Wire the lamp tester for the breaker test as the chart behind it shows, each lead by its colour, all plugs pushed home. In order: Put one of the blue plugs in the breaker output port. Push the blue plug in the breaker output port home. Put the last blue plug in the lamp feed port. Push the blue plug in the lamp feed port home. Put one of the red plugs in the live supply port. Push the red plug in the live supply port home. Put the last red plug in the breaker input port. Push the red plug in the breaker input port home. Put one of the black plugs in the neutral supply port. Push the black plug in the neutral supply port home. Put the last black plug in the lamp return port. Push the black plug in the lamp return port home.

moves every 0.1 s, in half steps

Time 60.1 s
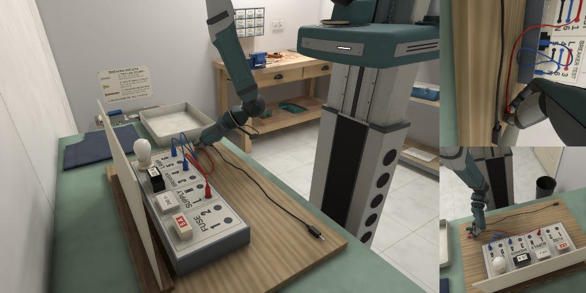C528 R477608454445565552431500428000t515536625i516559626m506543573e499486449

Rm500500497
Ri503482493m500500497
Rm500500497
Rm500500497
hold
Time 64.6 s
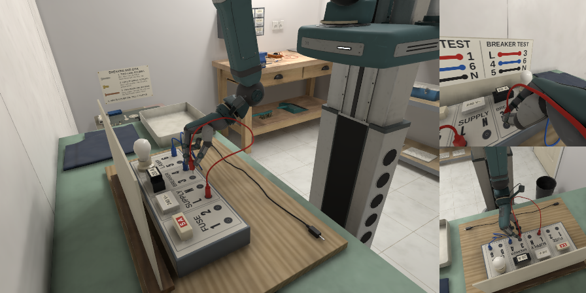C528 R478587396477576439404493527001t516535625i516557626m507545563e509464419

R500506498507492507500
R498506498506492509500
R498508498505496507500
R500508498
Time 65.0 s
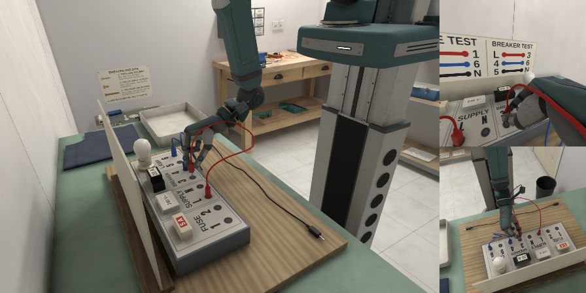C528 R478589395476577441403487522001t516535625i516557626m507545563e509466418

R502510500
R500510500500500500500
R500506500
hold
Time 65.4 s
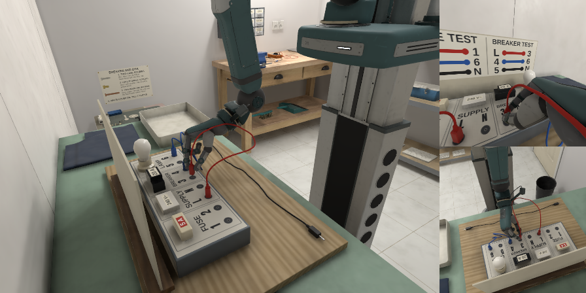C528 R478590395476577441403487522001t516535625i516557626m507545563e508468418

hold
R500506500
R500508500t500510497
R500510500t500511496i502490496
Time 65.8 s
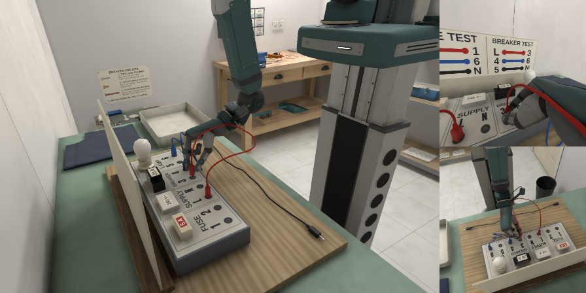C528 R478591395475577441403486522001t516535625i516557626m507545563e508469418

R500510500t500513496i502488496
R500508500t501514495i503486495
Rt501516494i503484494
Rt501517494i503482493
